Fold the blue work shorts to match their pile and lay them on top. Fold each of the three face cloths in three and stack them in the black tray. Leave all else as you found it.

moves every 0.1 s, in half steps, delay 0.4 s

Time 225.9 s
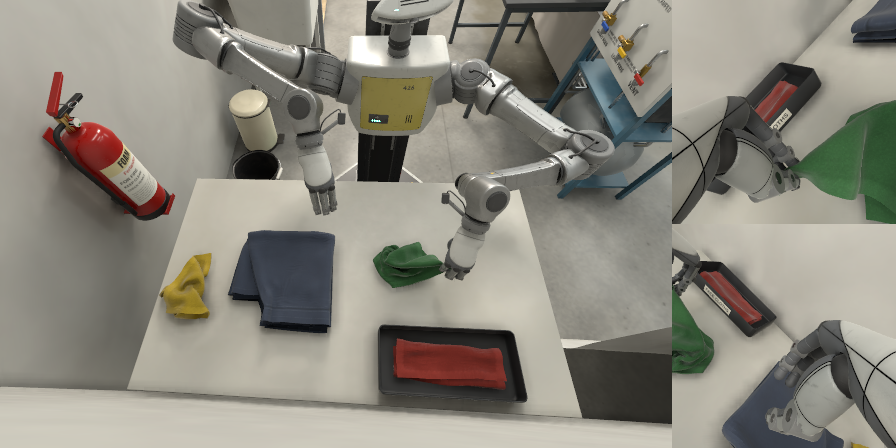C561 R489669361502600491520491402034t514525634i525576636m506576635r489577632e414606447 L572705329498600497536504593001t516463635i525446636m507445637r488449631e664667394

L520496515t504467486e515492513
Lt504467486e507492504
L501498503t504467486
Lt504467486
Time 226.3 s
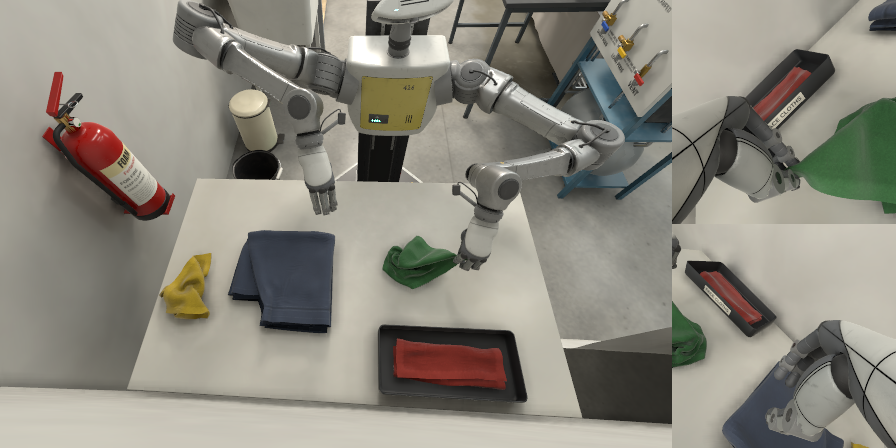C561 R490669361502600491520491402034t514525634i525576636m506576635r489577632e414606447 L581704334499600497528503596001t516463635i525446636m507445637r488449631e670665400

Lt504467486
Lt504467486
Lt504467486
Lt504467486
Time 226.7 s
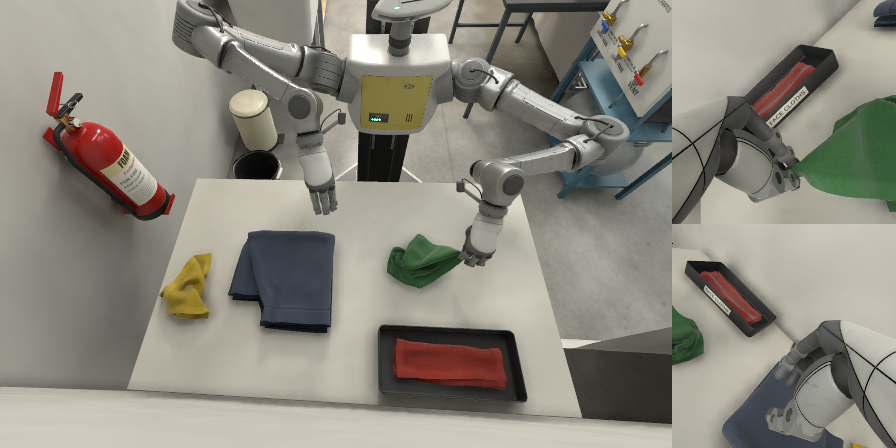C561 R490669361501600491520491402034t514525634i525576636m506576635r489577632e414605446 L583704335499600497527503596001t516463635i525446636m507445637r488449631e671664401

L497492501t504467486
L493480502t504467486
L487466502t504467486
L482454505t504467486
L478444503t504467486
L476436503t504467486
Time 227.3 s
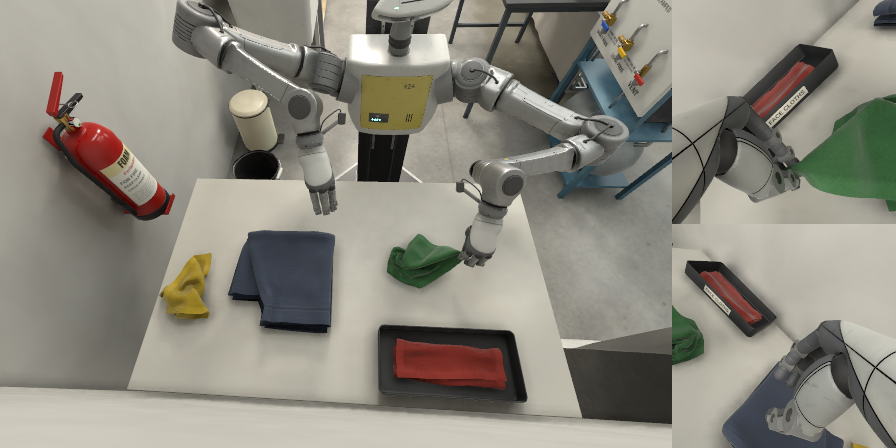C561 R490669361501600491520491402034t514525634i525576636m506576635r489577632e414605446 L583703335499600498527503596001t516463635i525446636m507445637r488449631e670663400

L474434502t504467486
L473436504t504467486
L475436505t504467486
L477434505t504467486
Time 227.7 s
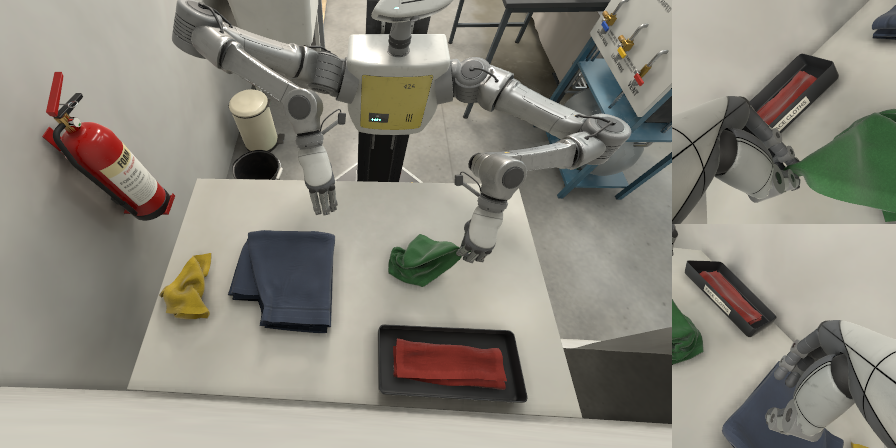C561 R490669361501600491520491402034t514525634i525576636m506576635r489577632e414605446 L579694335499600497527503596001t516463635i525446636m507445637r488449631e667658397

L477434505t504467486
L478434503t504467486
L478434503498498499500t504467486e471462486
L478434503t504467486e474460490
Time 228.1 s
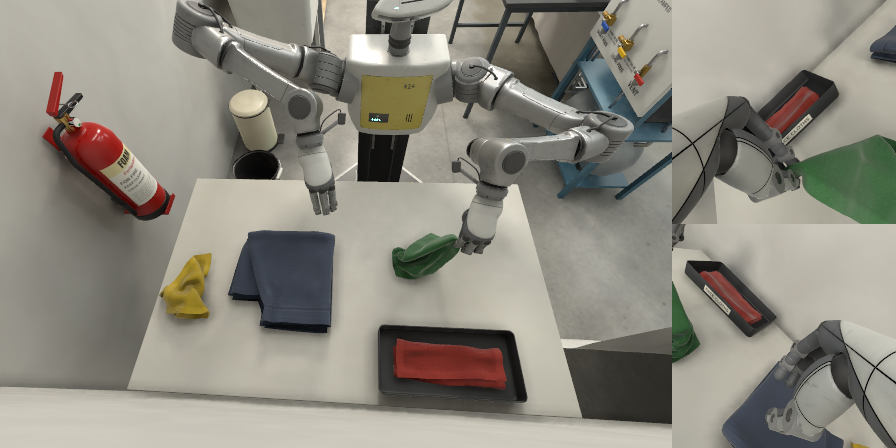C561 R490669361501600491520491402034t514525634i525576636m506576635r489577632e414605446 L574681336499600498527503596001t516463635i525446636m507445637r488449631e662651394

L480434504497500501500t504467486
L480434504t504467486
L480434504497500501500t504467486
L480434504496500501500t504467486
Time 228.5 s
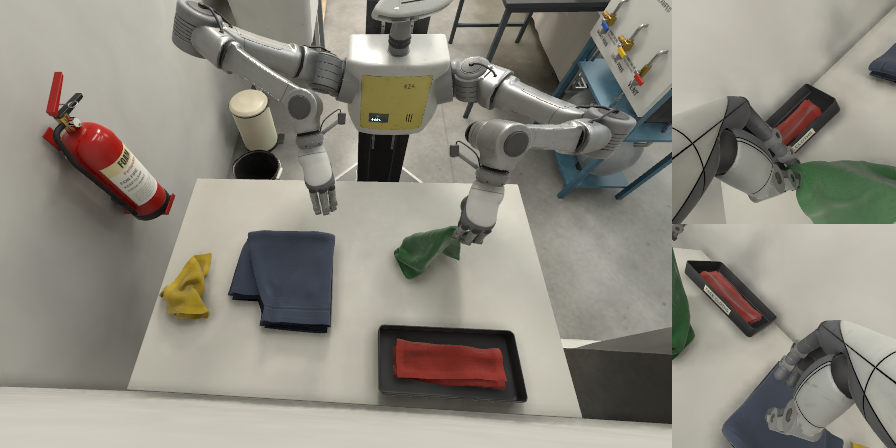C561 R490669361501600491520491402034t514525634i525576636m506576635r489577632e414605446 L569668336499600497527503596001t516463635i525446636m507445637r488449631e656643391

L480436504t504467486
L482440505497500501500t504467486
L486448504497500501500t504467486
L491460503t504467486
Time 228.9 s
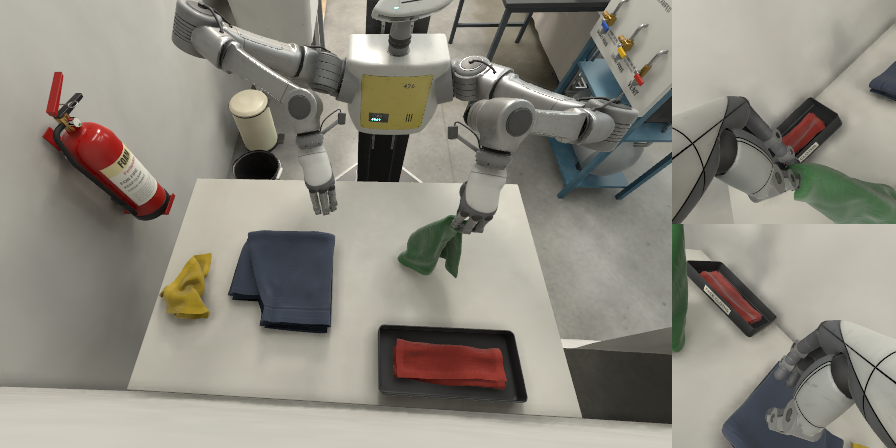C561 R490669361501600491520491402034t514525634i525576636m506576635r489577632e414605446 L565654336498600496527505596001t516463635i525446636m507445637r488449631e651637390

L495474503t504467486
L497488503t504467486
Lt504467486
L501498503t504467486
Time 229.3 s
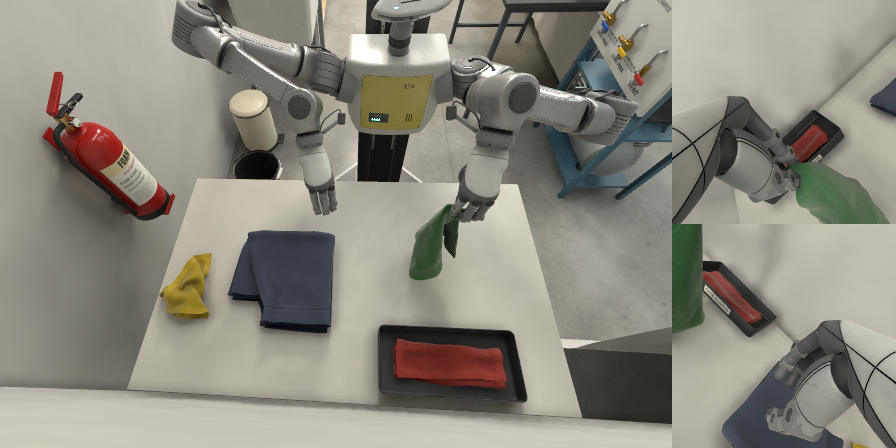C561 R489669361501600491520491402034t514525634i525576636m506576635r489577632e414605446 L561643336498600494527507596001t516463635i525445636m507445637r488449631e647631389

Lt504467486
Lt504467486
Lt504467486
Lt504467486
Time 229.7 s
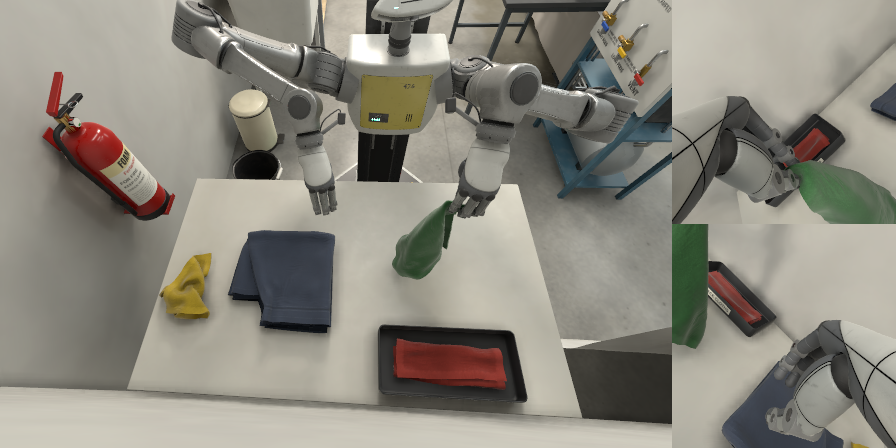C561 R489669361501600491520491402034t514525634i525576636m506576635r489577632e414605446 L560641337498600494527507596001t516463635i525445636m507445637r488449631e646631389

Lt504467486
Lt504467486
Lt504467486
Lt504467486
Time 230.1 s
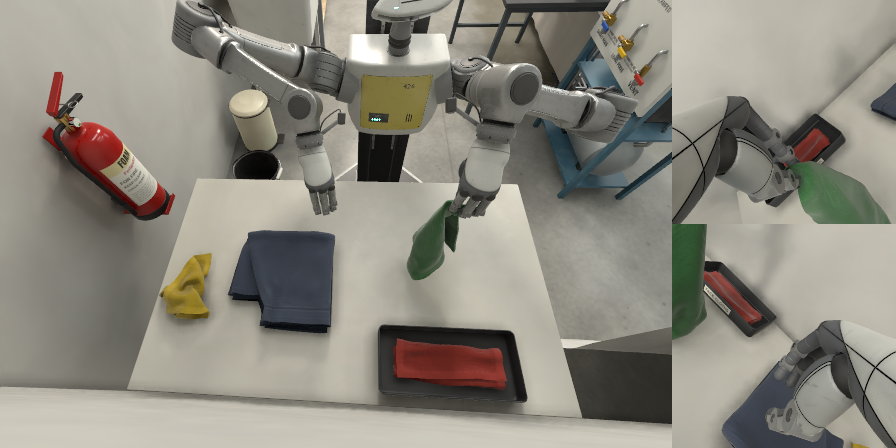C561 R489669361501600491520491402034t514525634i525576636m506576635r489577632e414605446 L560641336498600494527507596001t516463635i525445636m507445637r488449631e646631389

Lt504467486
Lt504467486
Lt504467486
Lt504467486
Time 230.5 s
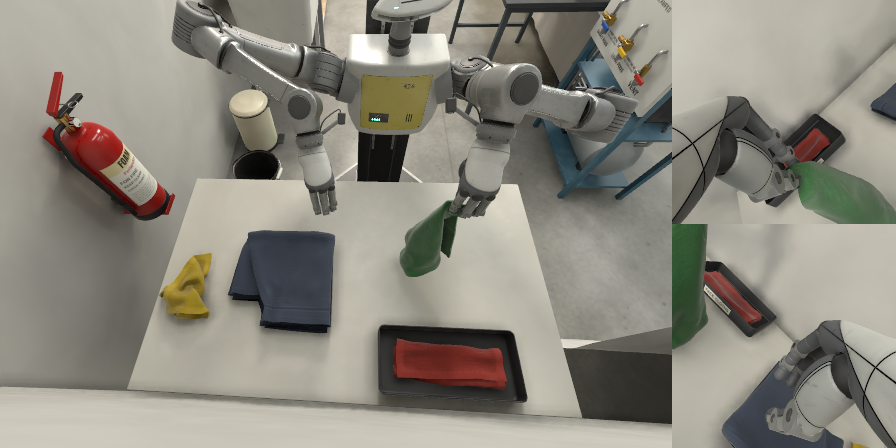C561 R489669361501600491520491402034t514525634i525576636m506576635r489577632e414605446 L560641336498600494527507596001t516463635i525445636m507445637r488449631e646631389

Lt504467486
Lt504467486
Lt504467486
Lt504467486
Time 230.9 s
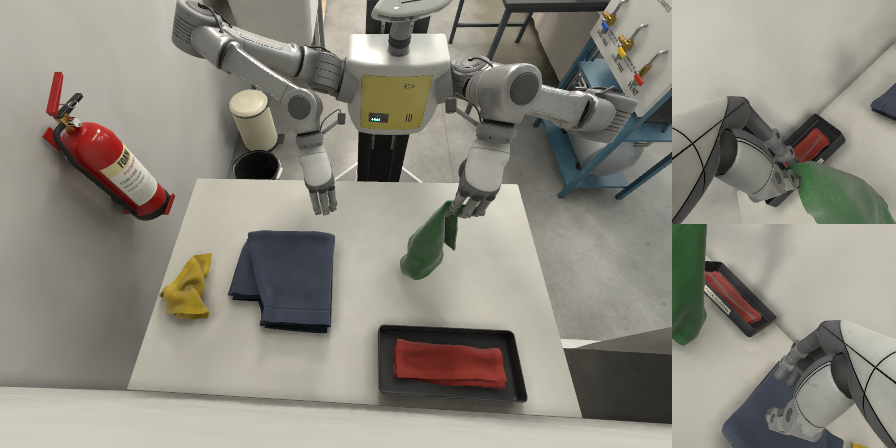C561 R489669361501600491520491402034t514525634i525576636m506576635r489577632e414605446 L560641336498600494527507596001t516463635i525445636m507445637r488449631e646631389

Lt504467486
Lt504467486
Lt504467486
Lt504467486
